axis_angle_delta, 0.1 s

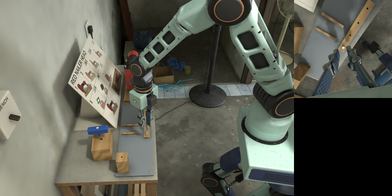R 459 -35 78, 0 0 -100, -53 -85 0, 24. Base. Camera 293 633 783, 17 -75 -64, -98 -19 -4

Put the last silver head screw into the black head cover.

position: 0.0 0.0 -1.7; rotation: -0.16 0.96 -0.25 0.1
base: 0.0 0.0 0.0
